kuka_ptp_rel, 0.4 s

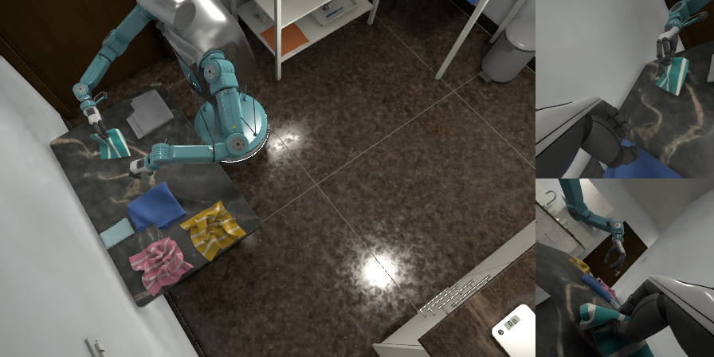R joints 64 17 -54 59 124 -49 -82, 612 23 826, 12 64 -76, 14 74 65, 1, tips 15 32 124, 20 46 124, 5 49 125. L joints 55 65 -33 105 76 -64 -2, 560 330 902, 8 -4 -100, -86 51 -8, 26, tips 15 -26 124, 21 -68 125, 4 -68 125. Torso joints 208. Base. Camera 483 1157 2409, -20 -31 -93, -81 59 -3

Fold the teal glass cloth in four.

R: PTP_REL {A1 -3.39, A2 0.49, A3 3.81, A4 -2.86, A5 2.60, A6 -3.79, A7 -6.62}
R: GRIP(0.0)
L: GRIP(26.3)
